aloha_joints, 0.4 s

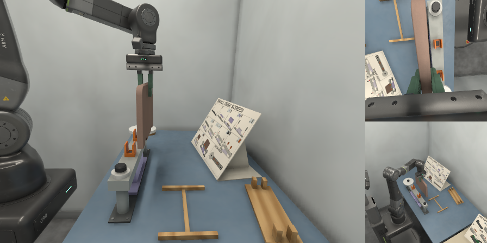R joints -30 11 90 0 79 122, 421 134 333, 0 -1 -100, -100 2 0, 18. Torso joints 415. Base. Camera 502 -515 405, 7 96 -25, 100 -6 3
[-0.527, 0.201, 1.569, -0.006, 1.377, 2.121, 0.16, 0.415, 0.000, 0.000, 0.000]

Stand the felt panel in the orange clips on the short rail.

[-0.702, 0.138, 1.644, 0.001, 1.364, 2.275, 0.09, 0.415, 0.000, 0.000, 0.000]
